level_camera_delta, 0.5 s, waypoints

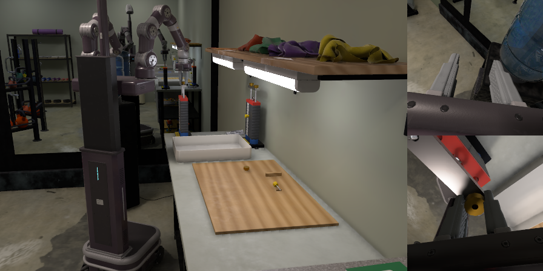R -131 274 2351, 0 100 -1, 94 0 -35, 27. L -757 175 2678, -71 48 52, 60 2 80, 46. Base. Camera 662, 0 26 97, 100 0 0

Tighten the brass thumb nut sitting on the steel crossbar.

R501501501500431500511 L500500500 B500500500
